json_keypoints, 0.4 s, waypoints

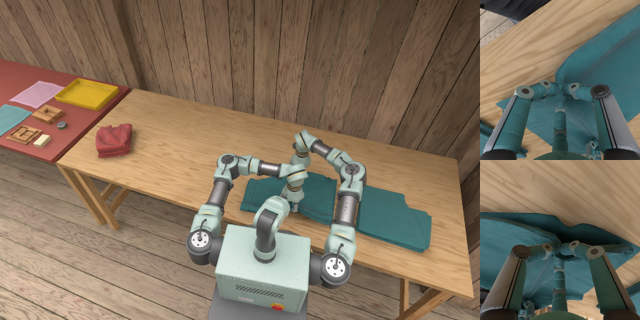R 603 -91 63, 0 0 -100, -10 -100 0, 3, tips 0 -11 143, 6 4 141, -10 4 143. L 403 -72 62, 0 0 -100, 9 100 0, 5, tips 0 12 143, 7 -3 142, -11 -5 143. Base. Camera -390 -35 1226, 66 16 -74, 20 -98 -3
{"right": {"points": [602.3, -90.8, 182.6, 603.7, -80.0, 62.5, 601.5, -102.6, 62.6], "thumb": [0.0, -10.6, 143.3], "index": [5.8, 3.6, 140.8], "middle": [-9.8, 4.0, 142.8]}, "left": {"points": [403.5, -71.8, 182.4, 404.2, -59.3, 62.4, 401.8, -84.4, 62.4], "thumb": [0.0, 12.3, 143.1], "index": [7.0, -3.4, 141.6], "middle": [-10.6, -5.3, 143.1]}, "base": [0.0, 0.0, 0.000]}

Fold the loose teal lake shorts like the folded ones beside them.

{"right": {"points": [602.5, -90.4, 156.9, 604.6, -73.6, 36.8, 601.2, -108.3, 37.0], "thumb": [0.0, 9.1, 130.8], "index": [-14.6, -8.6, 124.2], "middle": [16.7, -9.4, 122.4]}, "left": {"points": [403.1, -71.8, 160.1, 403.9, -55.1, 40.1, 400.8, -88.6, 40.2], "thumb": [0.0, -7.0, 131.0], "index": [-16.3, 9.2, 122.6], "middle": [15.9, 8.6, 122.2]}, "base": [0.0, -0.1, 0.000]}
